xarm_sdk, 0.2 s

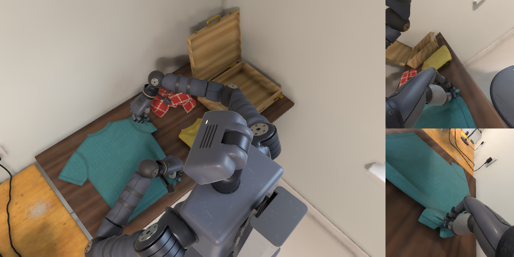R 602 -161 46, 2 -6 -100, 17 98 -5, 0, tips 15 39 125, 22 51 126, 6 50 125, -12 47 122, -28 49 110. L 304 -74 28, -1 -7 -100, 10 99 -7, 0, tips 16 -40 125, 22 -53 126, 7 -52 127, -13 -47 122, -27 -49 109. Base. Camera -130 365 1266, 36 -44 -82, -73 -68 4
right.set_servo_cartesian([602.5, -160.8, 46.2, -176.9, 1.9, 170.3])
right.set_gripper_position(0)
right.move_thumb(15.1, 38.6, 125.0)
right.move_index(21.7, 51.1, 125.9)
right.move_middle(6.4, 50.2, 124.8)
right.move_ring(-12.4, 46.9, 122.0)
right.move_little(-28.0, 48.9, 109.6)
left.set_servo_cartesian([303.9, -73.9, 27.9, -175.9, -0.2, 174.5])
left.set_gripper_position(0)
left.move_thumb(15.8, -39.9, 125.2)
left.move_index(22.1, -52.9, 126.3)
left.move_middle(6.6, -51.6, 126.6)
left.move_ring(-12.6, -46.9, 122.1)
left.move_little(-27.2, -48.7, 109.4)
base.move(0.0, 0.0, 0.0)

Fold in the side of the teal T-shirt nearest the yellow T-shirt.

right.set_servo_cartesian([603.1, -152.6, 56.0, -175.7, 2.8, 170.6])
right.move_thumb(20.6, 79.0, 102.4)
right.move_index(18.4, 27.8, 114.0)
right.move_middle(5.0, 40.3, 119.0)
right.move_ring(-12.4, 47.6, 122.0)
right.move_little(-27.5, 49.7, 109.5)
left.set_servo_cartesian([303.5, -71.0, 31.9, -174.4, -0.1, 174.5])
left.move_thumb(20.2, -81.4, 101.6)
left.move_index(18.7, -29.6, 115.0)
left.move_middle(5.1, -37.7, 118.5)
left.move_ring(-12.5, -46.6, 122.0)
left.move_little(-27.1, -48.7, 109.4)
